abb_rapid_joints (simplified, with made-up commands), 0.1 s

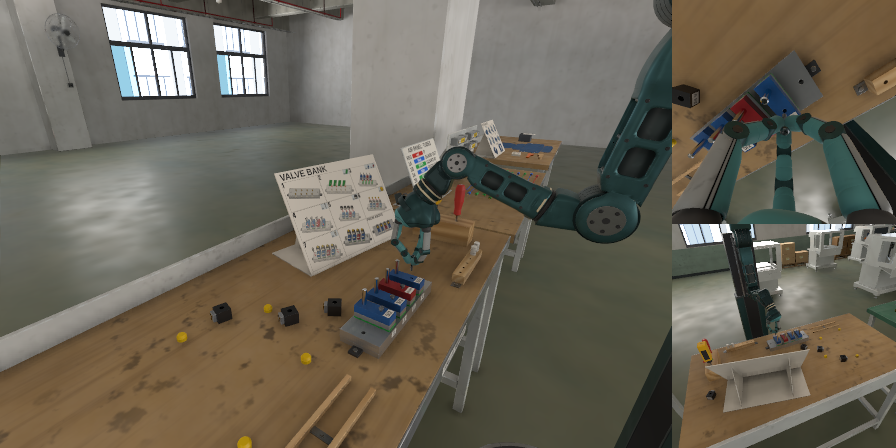R joints -1 0 110 12 -72 162, 442 31 115, 1 0 -100, -94 -34 -1, 0, tips 0 -8 151, 8 5 151, -7 4 150. Torso joints 842. Base. Camera 224 733 493, 49 -79 -38, -85 -53 1
MoveAbsJ [-1.4,0.3,110.4,12.3,-72.2,161.9], v10, fine, tool0;
g_MoveTo 0.2;
Set_thumb [0.0,-8.1,151.2];
Set_index [8.1,4.7,150.9];
Set_middle [-6.7,3.9,150.2];
Set_torso [841.7];
Set_base [0.0,0.0,0.0];

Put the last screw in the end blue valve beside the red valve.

MoveAbsJ [-1.4,0.3,110.2,12.4,-72.0,161.9], v10, fine, tool0;
g_MoveTo 0.0;
Set_thumb [0.0,-1.4,147.6];
Set_index [-1.9,1.9,145.3];
Set_middle [-0.6,0.8,146.9];
Set_base [-0.1,0.0,0.0];
